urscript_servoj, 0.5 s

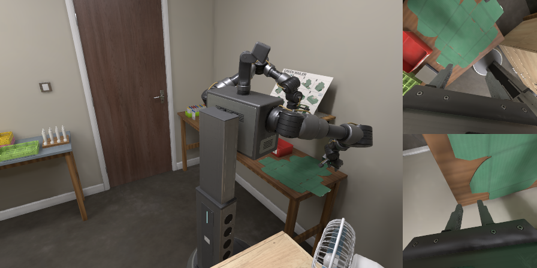R joints 77 32 -116 80 -27 -28 136, 675 -261 77, 58 6 -81, 7 99 12, 34. L joints 120 -6 -117 97 -54 28 -49, 464 -35 336, -4 -4 -100, -90 -44 5, 76. Torso joints 854. Base. Camera -824 -777 928, 56 72 -41, 78 -62 -1
servoj([1.3418, 0.5556, -2.0305, 1.3880, -0.4645, -0.4874, 2.3804]) # right
rq_move(175) # right
servoj([2.0941, -0.0974, -2.0358, 1.6905, -0.9366, 0.4819, -0.8628]) # left
rq_move(79) # left
set_torso([0.854])
set_base([0.000, 0.000, 0.0000])

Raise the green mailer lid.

servoj([1.2839, 0.4356, -2.0318, 1.1760, -0.4395, -0.4224, 2.3476]) # right
servoj([1.8141, -0.0520, -1.9730, 1.7177, -0.9618, 0.0796, 0.2032]) # left
set_base([0.000, 0.000, -0.0004])
